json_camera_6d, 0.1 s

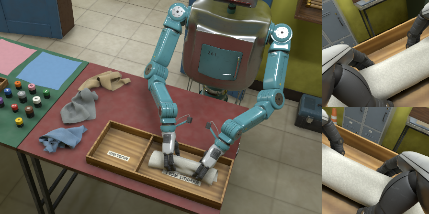R 61 233 1528, 28 80 53, -34 60 -73, 58, tips 15 11 124, 21 83 125, 4 84 125. L 154 261 1507, -42 59 69, 34 -60 72, 57, tips 15 -11 124, 21 -83 125, 4 -83 125. Base. Camera 2025, 6 -71 -70
{"right": {"position": [0.061, 0.233, 1.528], "rotation": [0.899, -0.021, -0.438, -0.340, 0.599, -0.725], "gripper": 0.058, "thumb": [0.015, 0.011, 0.124], "index": [0.021, 0.083, 0.125], "middle": [0.004, 0.084, 0.125]}, "left": {"position": [0.154, 0.261, 1.507], "rotation": [-0.838, -0.544, -0.050, 0.344, -0.597, 0.725], "gripper": 0.057, "thumb": [0.015, -0.011, 0.124], "index": [0.021, -0.083, 0.125], "middle": [0.004, -0.083, 0.125]}, "base": [0.000, 0.000, 0.000]}

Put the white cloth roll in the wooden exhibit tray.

{"right": {"position": [0.061, 0.234, 1.527], "rotation": [0.899, -0.021, -0.438, -0.340, 0.599, -0.725], "gripper": 0.062, "thumb": [0.015, 0.008, 0.124], "index": [0.021, 0.086, 0.125], "middle": [0.004, 0.086, 0.125]}, "left": {"position": [0.154, 0.261, 1.506], "rotation": [-0.837, -0.544, -0.057, 0.345, -0.606, 0.717], "gripper": 0.061, "thumb": [0.015, -0.008, 0.124], "index": [0.021, -0.085, 0.125], "middle": [0.004, -0.085, 0.125]}, "base": [0.000, 0.000, 0.000]}
